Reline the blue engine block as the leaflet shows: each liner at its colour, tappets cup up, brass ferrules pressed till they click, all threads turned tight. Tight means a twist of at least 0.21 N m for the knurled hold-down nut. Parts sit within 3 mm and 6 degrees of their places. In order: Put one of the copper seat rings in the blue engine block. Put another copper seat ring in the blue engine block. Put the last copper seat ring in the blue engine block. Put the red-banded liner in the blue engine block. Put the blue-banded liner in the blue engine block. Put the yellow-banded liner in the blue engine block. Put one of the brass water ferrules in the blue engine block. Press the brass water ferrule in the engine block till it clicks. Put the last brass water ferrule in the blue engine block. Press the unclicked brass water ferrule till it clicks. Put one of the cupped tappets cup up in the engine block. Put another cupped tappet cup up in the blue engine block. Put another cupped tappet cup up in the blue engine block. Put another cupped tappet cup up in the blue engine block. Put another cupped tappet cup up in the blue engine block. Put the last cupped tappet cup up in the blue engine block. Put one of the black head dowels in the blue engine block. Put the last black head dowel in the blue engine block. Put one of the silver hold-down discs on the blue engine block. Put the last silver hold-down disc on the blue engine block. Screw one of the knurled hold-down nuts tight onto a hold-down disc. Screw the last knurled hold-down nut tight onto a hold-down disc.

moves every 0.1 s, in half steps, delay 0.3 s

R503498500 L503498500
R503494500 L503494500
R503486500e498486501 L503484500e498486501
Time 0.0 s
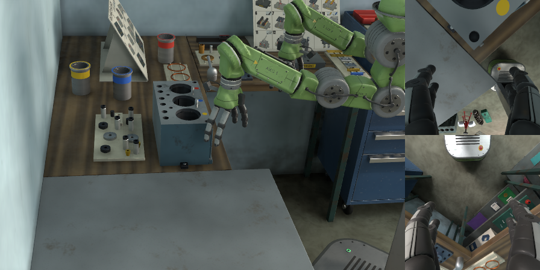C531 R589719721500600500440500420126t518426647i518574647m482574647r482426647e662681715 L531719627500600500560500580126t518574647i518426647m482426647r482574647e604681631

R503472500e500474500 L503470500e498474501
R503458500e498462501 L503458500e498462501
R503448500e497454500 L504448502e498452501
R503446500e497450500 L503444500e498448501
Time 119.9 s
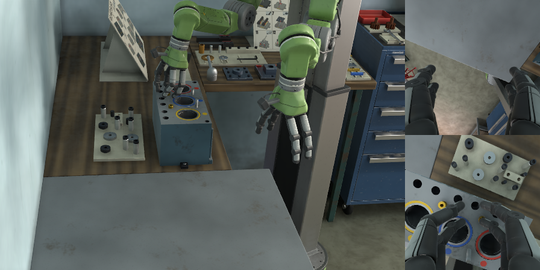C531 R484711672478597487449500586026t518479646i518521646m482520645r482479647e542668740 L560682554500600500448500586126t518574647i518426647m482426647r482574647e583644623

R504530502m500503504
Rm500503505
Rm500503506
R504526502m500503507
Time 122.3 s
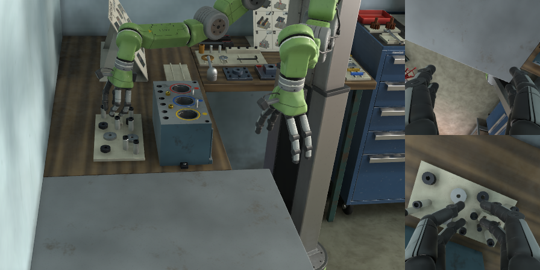C531 R440734677480597488448500586026t518479646i518521646m482521647r482479647e518671726 L560682554500600500448500586126t518574647i518426647m482426647r482574647e583644623

R500506503500500503500
R500516503
R501522502
R501522502
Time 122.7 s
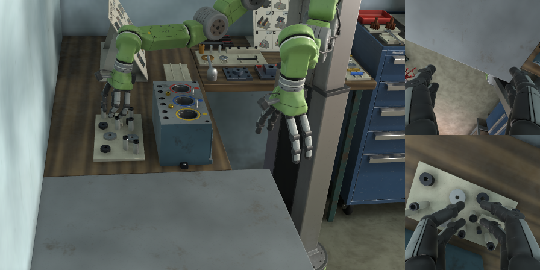C531 R440735677479597487448500586026t518479646i518521646m482521647r482479647e518671726 L560682554500600500448500586126t518574647i518426647m482426647r482574647e583644623

R501518502
R503512503
R501506502
hold
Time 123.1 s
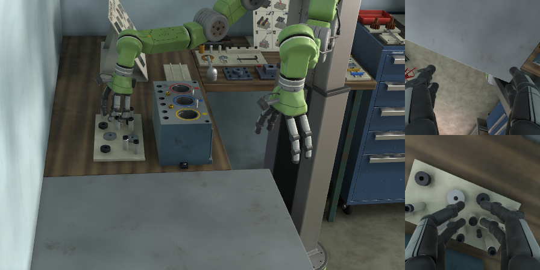C531 R439739677478597487448500586026t518479646i518521646m482521647r482479647e518672726 L560682554500600500448500586126t518574647i518426647m482426647r482574647e583644623

hold
hold
Rm500492500r500509499
hold
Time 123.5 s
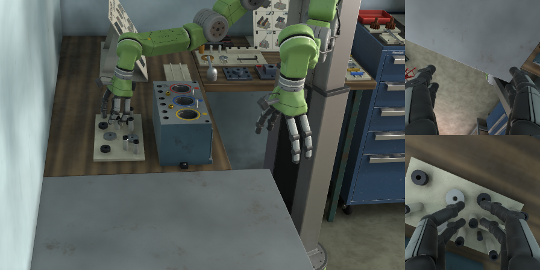C531 R440741677478597487448500586026t518479646i518521646m482521647r482479647e518673726 L560682554500600500448500586126t518574647i518426647m482426647r482574647e583644623

Rm500492499r500509499
Rm500491498r500509498
Rm500490497r500509498
Rr500509498
hold
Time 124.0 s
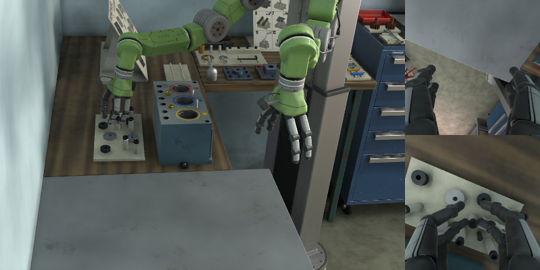C531 R439741677478597487448500586026t518479646i518521646m482516647r482485647e518673726 L560682554500600500448500586126t518574647i518426647m482426647r482574647e583644623

hold
Rr500509497
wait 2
R501486502
R504468499
R511448485
R522438468
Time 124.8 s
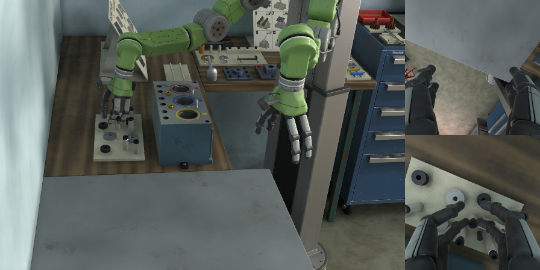C531 R440740677478597487449500586026t518479646i518521646m482515647r482486647e518672726 L560682554500600500448500586126t518574647i518426647m482426647r482574647e583644623

R532424451
R544420441
R550420436
R556424434
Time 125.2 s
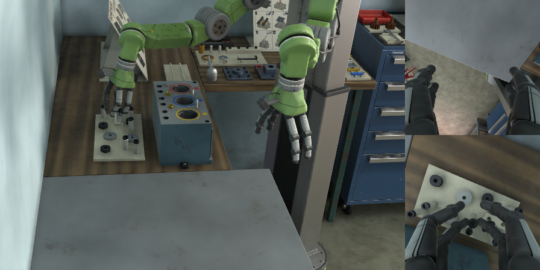C531 R444727671478597487448499586026t518479646i518521646m482515647r482486647e520670725 L560682554500600500448500586126t518574647i518426647m482426647r482574647e583644623

R562428434
R568432434
R575442434
R580454437
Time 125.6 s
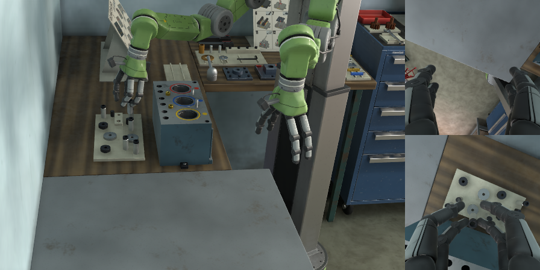C531 R455711657477597487449499586026t518479646i518521646m482515647r482486647e522665720 L560682554500600500448500586126t518574647i518426647m482426647r482574647e583644623

R583474443e520482477
R579490451
R564504467
R541512481
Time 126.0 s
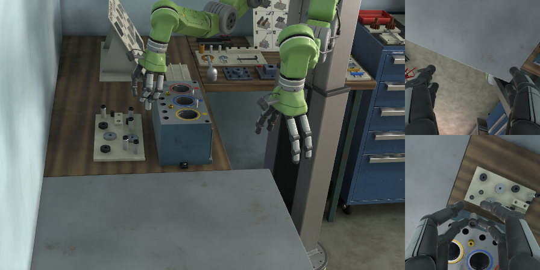C531 R472702643477597487449499586026t518479646i518521646m482515647r482486647e526661714 L560682554500600500448500586126t518574647i518426647m482426647r482574647e583644623

R520510493
hold
hold
R501498504499500498500
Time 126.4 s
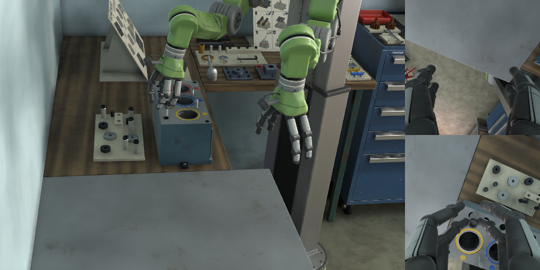C531 R482704638478597488449499586026t518479646i518521646m482515647r482486647e529661713 L560682554500600500448500586126t518574647i518426647m482426647r482574647e583644623

hold
hold
R501500502
R501504502
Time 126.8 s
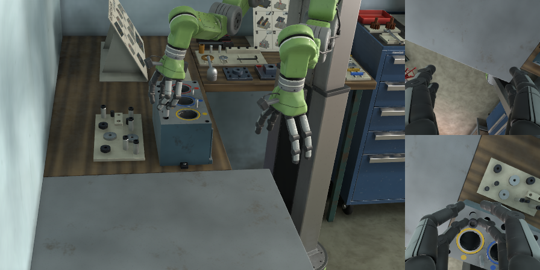C531 R482704638479597487449500586026t518479646i518521646m482515647r482486647e529661713 L560682554500600500448500586126t518574647i518426647m482426647r482574647e583644623

R501508502
R500508503
R500508503
R503508503
R503504503
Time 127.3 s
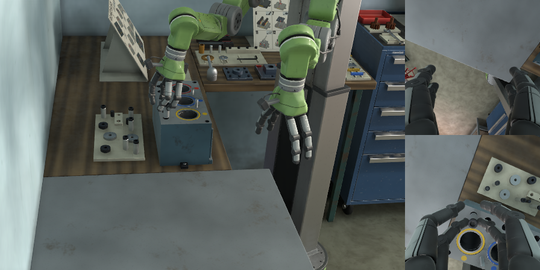C531 R482705637479597487449500586026t518479646i518521646m482515647r482486647e529662713 L560682554500600500448500586126t518574647i518426647m482426647r482574647e583644623

hold
hold
hold
hold
